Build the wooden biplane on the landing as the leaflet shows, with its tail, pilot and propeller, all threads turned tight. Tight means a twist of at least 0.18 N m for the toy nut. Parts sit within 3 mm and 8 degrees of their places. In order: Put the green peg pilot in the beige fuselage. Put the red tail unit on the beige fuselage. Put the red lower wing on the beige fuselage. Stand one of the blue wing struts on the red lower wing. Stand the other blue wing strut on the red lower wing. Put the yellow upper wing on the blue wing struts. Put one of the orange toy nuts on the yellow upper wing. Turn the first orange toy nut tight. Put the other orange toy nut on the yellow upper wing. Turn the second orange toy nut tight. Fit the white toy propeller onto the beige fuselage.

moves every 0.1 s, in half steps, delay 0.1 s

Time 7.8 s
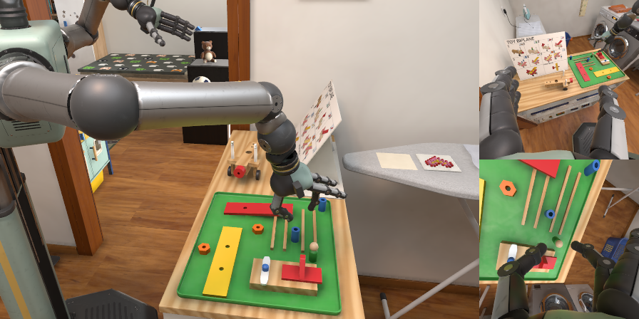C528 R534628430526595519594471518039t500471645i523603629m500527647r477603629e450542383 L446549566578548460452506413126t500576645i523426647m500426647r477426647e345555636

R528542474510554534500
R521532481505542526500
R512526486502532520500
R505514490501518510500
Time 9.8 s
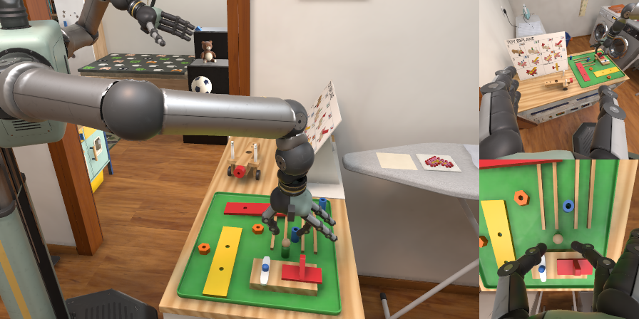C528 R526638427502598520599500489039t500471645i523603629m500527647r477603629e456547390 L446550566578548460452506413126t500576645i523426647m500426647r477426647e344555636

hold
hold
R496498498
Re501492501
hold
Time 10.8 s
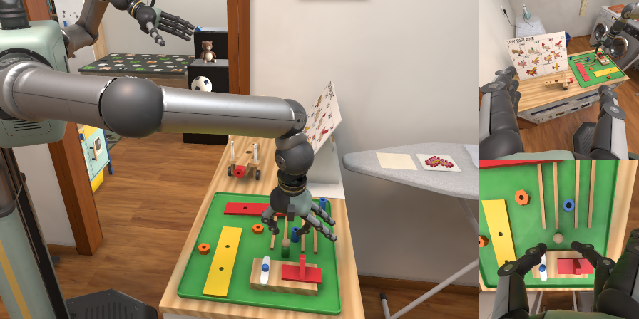C528 R526638427502598521599500489039t500471645i523603629m500527647r477603629e456545390 L446549566578548460452506413126t500576645i523426647m500426647r477426647e345556636

R497542506497500500500
R497542506t500501500m500499500
R497536506t500504500m500495500
R497528503t500508500m500492500
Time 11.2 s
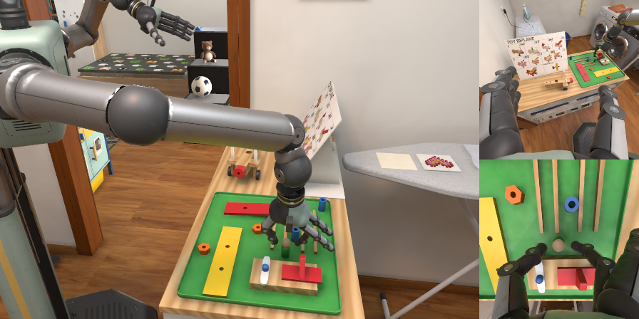C528 R526647428502598519599501489038t500471645i523603629m500527647r477603629e457549392 L446549566578548460452506413126t500576645i523426647m500426647r477426647e345556636

R499516501t500510500m500489500
Rt500512500m500489500
Rt500503499i500499501m500495498r500499501
Rt500508497i500495504m500487495r500495504
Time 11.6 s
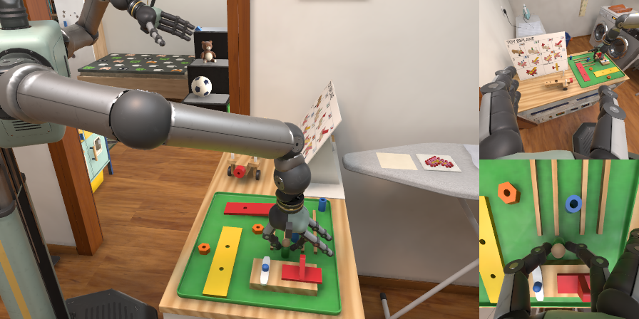C528 R526650429502598519599500489019t500481645i523603629m500517647r477603629e458552393 L446549566578548460452506413126t500576645i523426647m500426647r477426647e345556636

Rt500513495i500494505m500478490r500494505
Rt500515494i500494505m500477490r500494505
Rt500515494i500494505r500494505
Ri500494505r500494505
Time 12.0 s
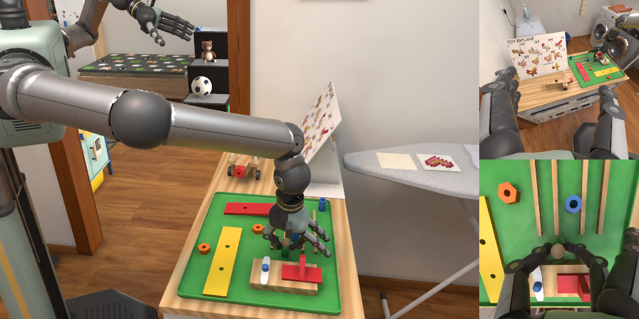C528 R526650429502598519599500489016t500481644i523597634m500515646r477597634e458552393 L446549566578548460452506413126t500576645i523426647m500426647r477426647e345556636

R497496500t500515494i500493505r500493505
R497480500i500493504r500493504
R497462500
R497446508499500493500i500494504r500494504
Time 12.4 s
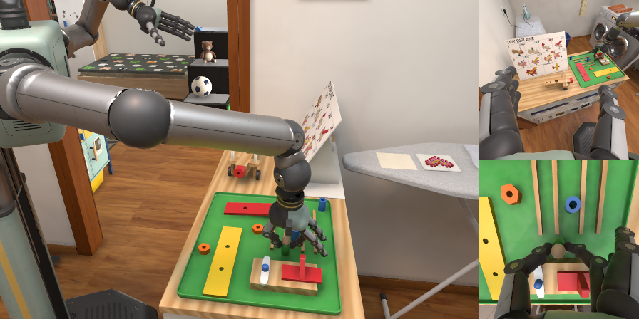C528 R526648428502598519599500489016t500481644i523588640m500515646r477588640e457551392 L446549566578548460452506413126t500576645i523426647m500426647r477426647e345556636

R495438518495498486500i500493504r500493504
R491434544492498477500e481470474
R489436570494496470500i500497501r500497501e482470478
R487442586495496469500i500497501r500497501
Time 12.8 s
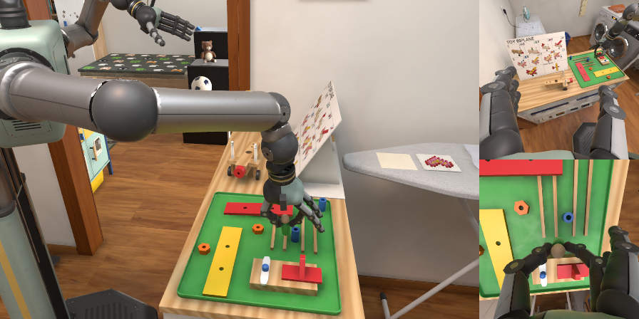C528 R525635435515598516599486490016t500481644i523582644m500515646r477582644e454545387 L446549566578548460452506413126t500576645i523426647m500426647r477426647e344555636

R487448591495496469500
R485452596498494472500i500497501r500497501
R485454596501492475500
R487456594502492479500e520482533
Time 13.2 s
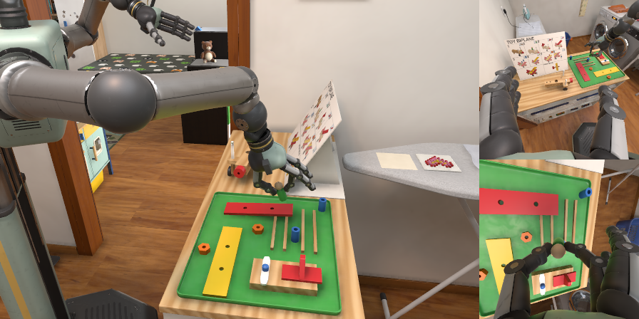C528 R523624456536592515593464495016t500481644i523579644m500515646r477579645e453542386 L446549566578548460452506413126t500576645i523426647m500426647r477426647e344555636

R485456596503492483500e524478543
R485456596505492487500e524478546
R485456593505490490500
R487456594504488496500
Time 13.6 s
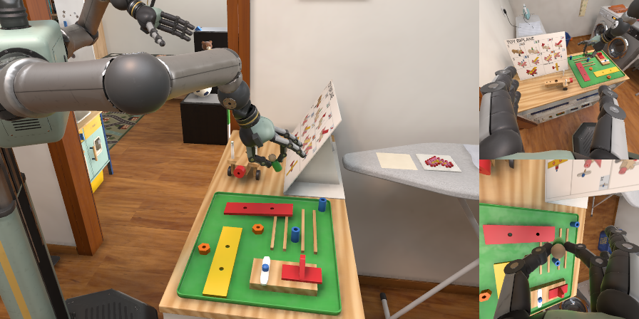C528 R521614477546587520588453499016t500481644i523578645m500515646r477578645e457537395 L446549566578548460452506413126t500576645i523426647m500426647r477426647e345556636

R485458596504486502500
R485462599503486509500e525476577
R484464600502486511500e522474583
R484476600501484516500e521482590
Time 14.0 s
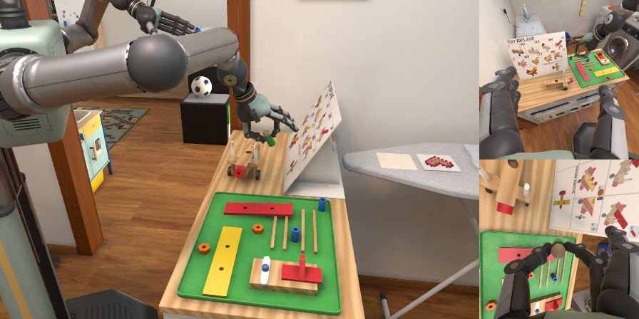C528 R518606499541587526589456507016t500481644i523578645m500515646r477578645e463533408 L446549566578548460452506413126t500576645i523426647m500426647r477426647e344555636

R481490597499484520500e519492597
R478516597498484524500e517504607
R477542587496482525500
R479562571492482527500
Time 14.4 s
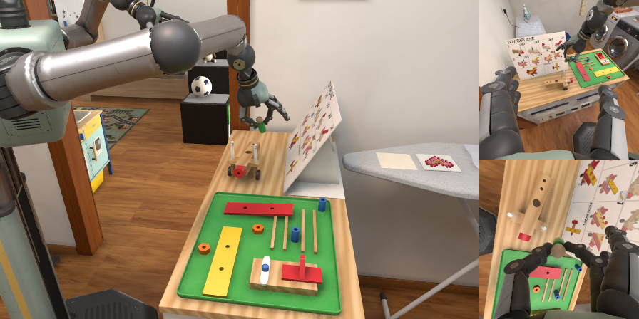C528 R514607520523593528594471519016t500481644i523578645m500515646r477578645e467530429 L446549567578548460452506413126t500576645i523426647m500426647r477426647e344555636

R479574557490482528500
R481574542491484525500
R485566531492488521500
R488552519494490517500
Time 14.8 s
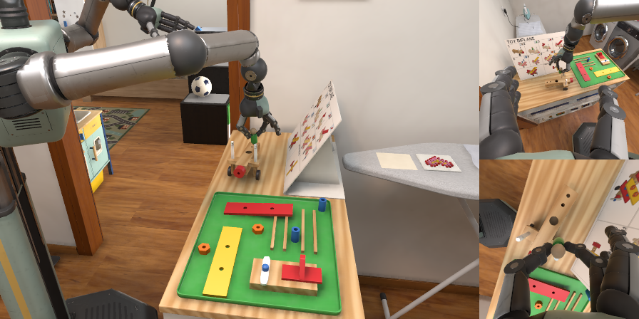C528 R510622533501597522594492532016t500481644i523578645m500515646r477578645e467538453 L446550567578548460452506413126t500576645i523426647m500426647r477426647e344555636

R490538512495492513500
R494520505
hold
hold
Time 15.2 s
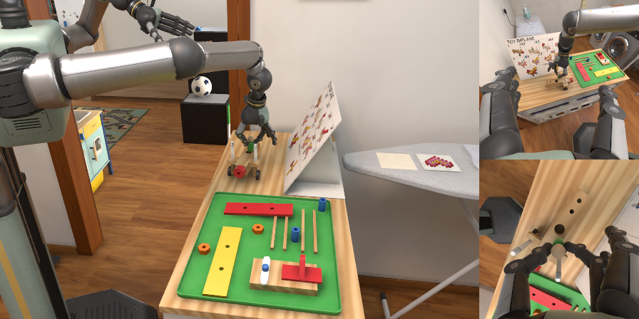C528 R508630536492598519593500537016t500481644i523578645m500515646r477578645e464544466 L446550567578548460452506413126t500576645i523426647m500426647r477426647e344555636

hold
R497498497500500500500
hold
R496500504
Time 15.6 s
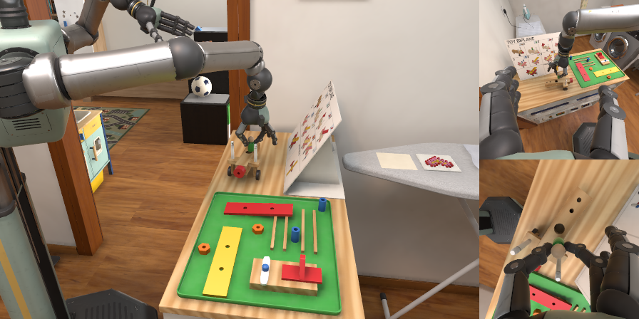C528 R508629536492598519593500537016t500481644i523578645m500515646r477578645e464544466 L446549566578548460452506413126t500576645i523426647m500426647r477426647e344555636

R491504519499500499500
R486510529
R488516522
R493516510
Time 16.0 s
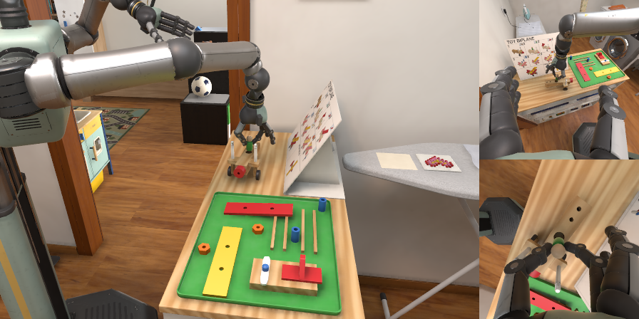C528 R507631541493598518593500537016t500481644i523578645m500515646r477578645e462545471 L446550567578548460452506413126t500576645i523426647m500426647r477426647e344555636

R496510501
hold
hold
hold
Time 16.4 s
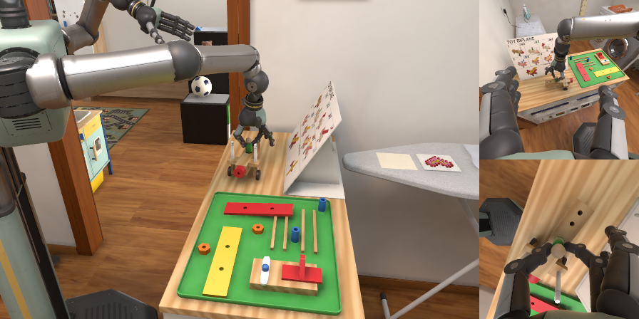C528 R507633542493598518593500537016t500481644i523578645m500515646r477578645e462547473 L446550566578548460452506413126t500576645i523426647m500426647r477426647e345555636

hold
hold
R497498494
hold
hold
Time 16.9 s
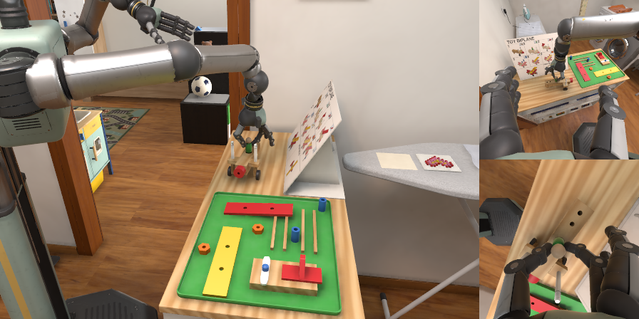C528 R507633542493598518593500537016t500481644i523578645m500515646r477578645e462547473 L446550567578548460452506413126t500576645i523426647m500426647r477426647e344555636

hold
hold
hold
R497498497500500497500
R497502497
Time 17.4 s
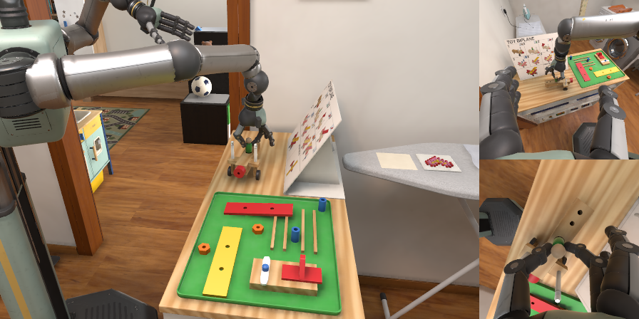C528 R507633541493598518593499537016t500481644i523578645m500515646r477578645e462547473 L446550567578548460452506413126t500576645i523426647m500426647r477426647e344555636

R496506496
R496510496
R497510497
R497510497
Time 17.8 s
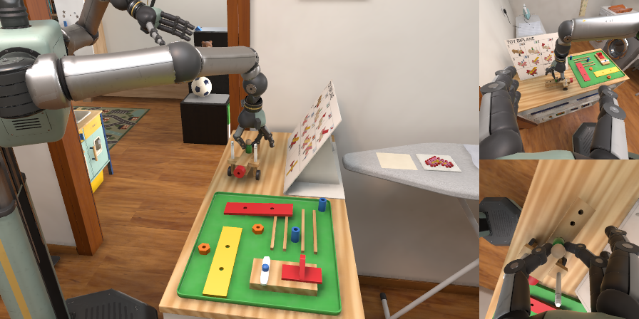C528 R507635541494598518593499537016t500481644i523578645m500515646r477578645e462548472 L446550567578548460452506413126t500576645i523426647m500426647r477426647e344555636

R497510497
R496510496
R496510496
R496510496
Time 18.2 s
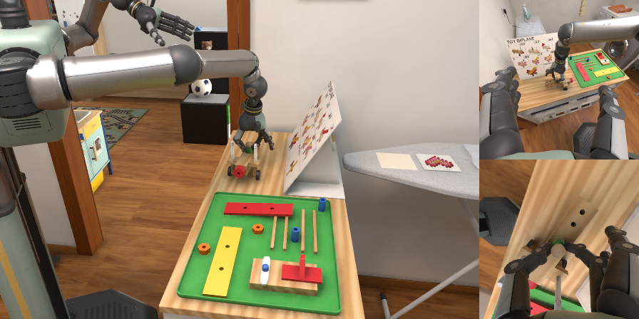C528 R506638541494598518593499537016t500481644i523578645m500515646r477578645e462549473 L446550567578548460452506413126t500576645i523426647m500426647r477426647e344555636

R497506497
R497498497
hold
hold
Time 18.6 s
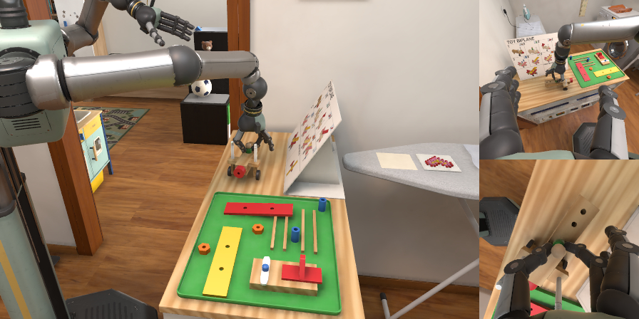C528 R506638541494598518593499537016t500482644i523578645m500515646r477578645e462550473 L445550567578548460452506413126t500576645i523426647m500426647r477426647e344555636

R499498496
hold
hold
Rt500509497m500487495
R497500497t500502499m500498499
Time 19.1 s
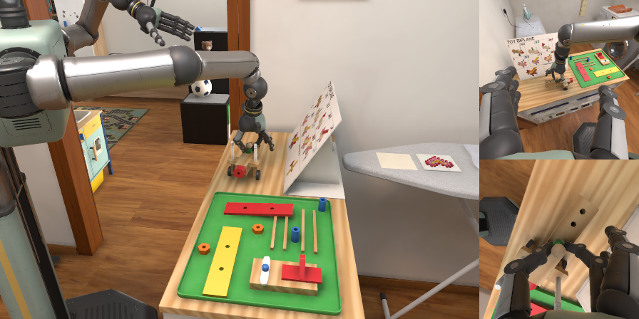C528 R507638541494598518593499537016t500482644i523578645m500515646r477578645e462550473 L446550567578548460452506413126t500576645i523426647m500426647r477426647e345555636

Rt500499500m500501500
hold
Rt500499500
Rt500498500m500501500
Rt500495500m500504500
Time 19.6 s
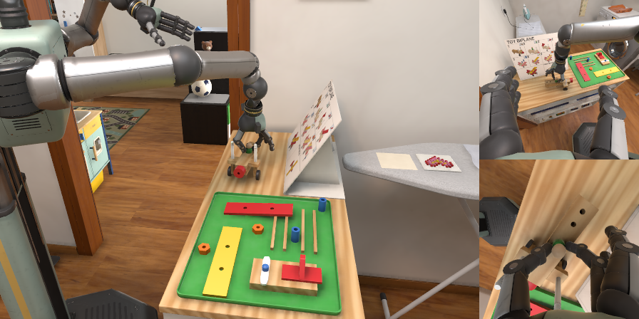C528 R507638541494598518593499537019t500480644i523578645m500517646r477578645e462550473 L445549567578548460452506413126t500576645i523426647m500426647r477426647e344555636

Rt500490501i500511494m500510500r500511494
Rt500486501i500517491m500513500r500517491
Rt500486501m500513500
Rt500488500i500512491m500508500r500513491
